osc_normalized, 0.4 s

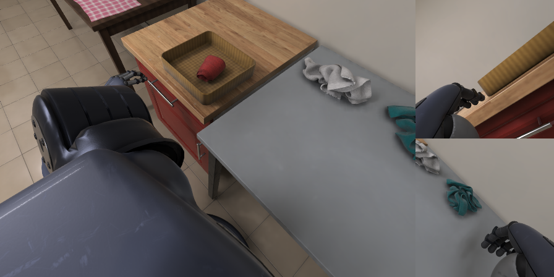R 476 -376 983, 17 5 -98, 95 25 17, 59, tips 15 10 125, 21 84 126, 4 84 126, -12 85 122, -27 87 109. L 226 624 786, 70 12 -70, -69 -12 -71, 96, tips 15 12 123, 21 -104 125, 4 -106 125, -13 -107 122, -28 -103 103. Base. Head 50 60. Camera 93 51 1337, 32 38 -87, 77 -64 0

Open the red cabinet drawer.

[0.000, 0.000, 0.000, 0.000, 0.000, 0.000, -0.24, 0.000, 0.000, 0.000, 0.000, 0.000, 0.000, 0.000, 0.000, 0.000, 0.000, 0.000, 0.000, 0.000, 0.000, 0.000, 0.036, 0.006, -0.046, 0.000, 0.000, -0.014, -0.94, 0.003, -0.030, 0.010, 0.000, 0.028, 0.008, 0.000, 0.035, 0.000, 0.000, 0.035, 0.000, 0.001, 0.020, 0.012, 0.000, 0.000, 0.000, 0.000, 0.000]
